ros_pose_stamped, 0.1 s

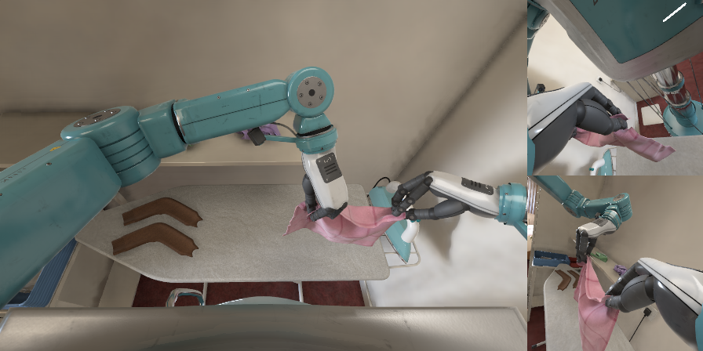R 291 -262 1292, 1 52 -85, 72 59 37, 0, tips 13 38 125, 21 47 125, 9 51 126. L 288 -100 1293, 1 -1 -100, 88 48 0, 0, tips 19 -39 125, 22 -52 126, 5 -40 122. Base. Head 0 54. Camera 84 0 1699, 58 0 -81, 0 -100 0
right_pose: {position: {x: 0.2909, y: -0.2620, z: 1.2922}, orientation: {x: -0.377, y: -0.885, z: -0.252, w: 0.104}}
right_gripper: {position: 0.0000}
right_thumb: {thumb_x: 0.0128, thumb_y: 0.0379, thumb_z: 0.1250}
right_index: {index_x: 0.0209, index_y: 0.0472, index_z: 0.1246}
right_middle: {middle_x: 0.0086, middle_y: 0.0506, middle_z: 0.1261}
left_pose: {position: {x: 0.2881, y: -0.1005, z: 1.2925}, orientation: {x: 0.510, y: 0.860, z: -0.001, w: 0.004}}
left_gripper: {position: 0.0000}
left_thumb: {thumb_x: 0.0189, thumb_y: -0.0389, thumb_z: 0.1254}
left_index: {index_x: 0.0220, index_y: -0.0521, index_z: 0.1262}
left_middle: {middle_x: 0.0046, middle_y: -0.0402, middle_z: 0.1221}
base: {forward: 0.0000, left: 0.0000, turn_left: 0.000}
head: {pan: -0.001, tilt: 0.950}

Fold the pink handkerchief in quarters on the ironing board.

right_pose: {position: {x: 0.2868, y: -0.2633, z: 1.2940}, orientation: {x: -0.361, y: -0.894, z: -0.246, w: 0.097}}
right_thumb: {thumb_x: 0.0188, thumb_y: 0.0720, thumb_z: 0.1087}
right_index: {index_x: 0.0184, index_y: 0.0266, index_z: 0.1134}
right_middle: {middle_x: 0.0054, middle_y: 0.0388, middle_z: 0.1197}
left_pose: {position: {x: 0.2841, y: -0.0995, z: 1.2945}, orientation: {x: 0.499, y: 0.867, z: -0.001, w: 0.004}}
left_thumb: {thumb_x: 0.0190, thumb_y: -0.0735, thumb_z: 0.1081}
left_index: {index_x: 0.0188, index_y: -0.0291, index_z: 0.1142}
left_middle: {middle_x: 0.0053, middle_y: -0.0363, middle_z: 0.1194}
base: {forward: 0.0000, left: 0.0001, turn_left: 0.000}
